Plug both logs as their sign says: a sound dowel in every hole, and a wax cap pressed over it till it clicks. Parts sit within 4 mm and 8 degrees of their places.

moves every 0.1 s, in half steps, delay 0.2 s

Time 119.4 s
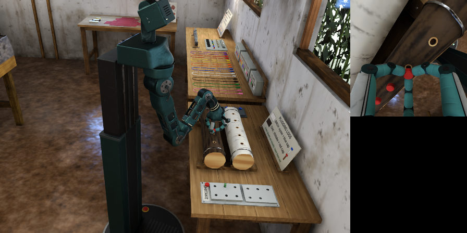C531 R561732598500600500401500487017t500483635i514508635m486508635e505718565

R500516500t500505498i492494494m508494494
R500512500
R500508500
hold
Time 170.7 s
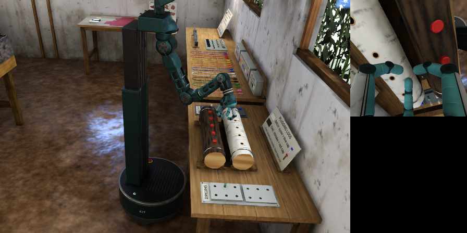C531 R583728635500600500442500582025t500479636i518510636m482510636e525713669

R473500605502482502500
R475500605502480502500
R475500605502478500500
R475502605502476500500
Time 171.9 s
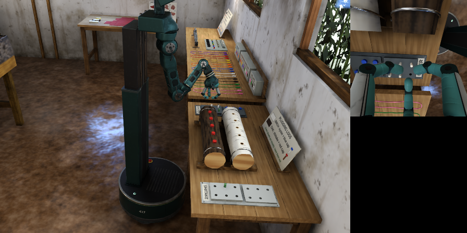C531 R566732702500600500411501546025t500479636i518510636m482510636e507720690

R495592522
R498580510502504500500
R500558504
R500540502500504500500
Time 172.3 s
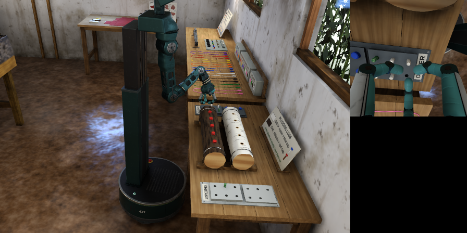C531 R563750712500600500409500542025t500479636i518510636m482510636e498721687

R500532500500504500500
R500524498
R500512498
hold
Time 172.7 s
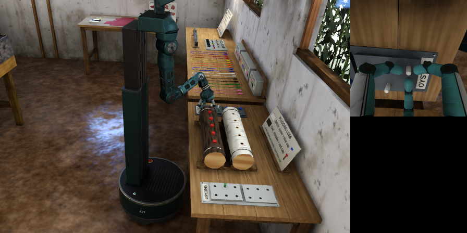C531 R563760713500600500411500545025t500479636i518510636m482510636e495722686

hold
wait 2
Rt500505500i496498500m503498500
R500500500t500506500m504498500
Ri496497500
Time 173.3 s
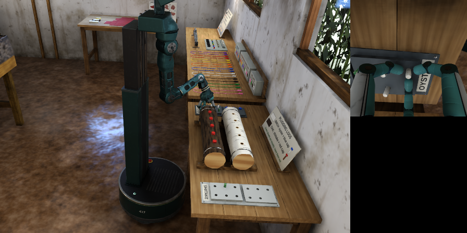C531 R563762713500600500411500545025t500479637i518510636m482510636e494722685

Rt500504500i496497500m504498500
Rt500504500i496497500m504498500
Rt500504500i496497500m504498500
Rt500504500i495497500m504498500
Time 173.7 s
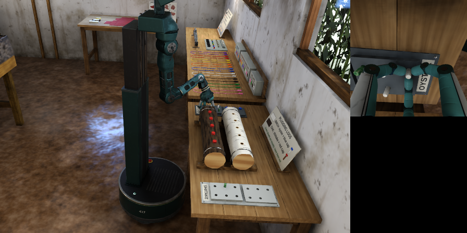C531 R563762713500600500411500545013t500486637i512507637m487508636e494722685

Rt500501499i498499498m502499499
Rt500503497i495497495m505497496
Rt500505495i492495492m508495493
R500492500
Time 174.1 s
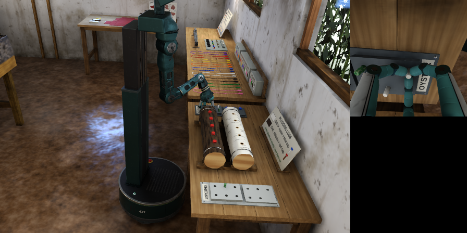C531 R563762713500600500411500545009t500488637i510506637m488507637e494722685

R500474500i493496495
R502450500
R508424500500498500500
R516412500500496500500
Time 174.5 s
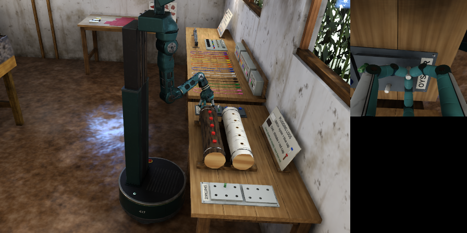C531 R563758713500600500411500545007t500488635i510506636m489506635e495722686

R530416501
R544422497500502502500
R556422485500506502500
R563426468498508500500
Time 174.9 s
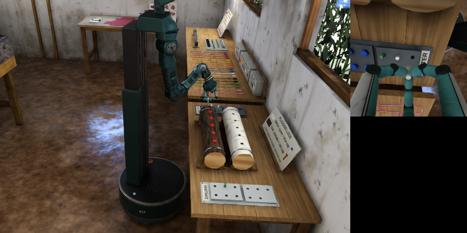C531 R567740713500600500410500544007t500488635i510506636m489506635e503720691

R563438446498514500500
R556454425500518500500
R542474407500520500500
R529490397500522500500
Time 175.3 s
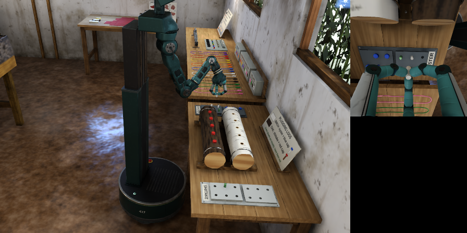C531 R581726705500600500414500551007t500488635i510506636m489506635e521715696

R519498394498524500500
R513498392498524498500
R505500392498522498500
R497500392500522500500
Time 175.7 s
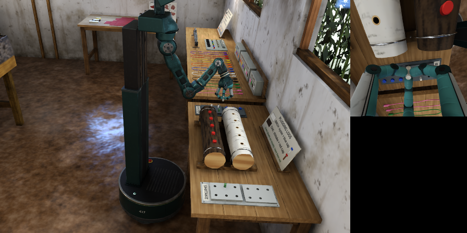C531 R587723683499600500424499565007t500488635i510506636m489506635e528713689

R489500394498522500500
R485500394498522500500
R485500394498522500500
R493500394500520500500
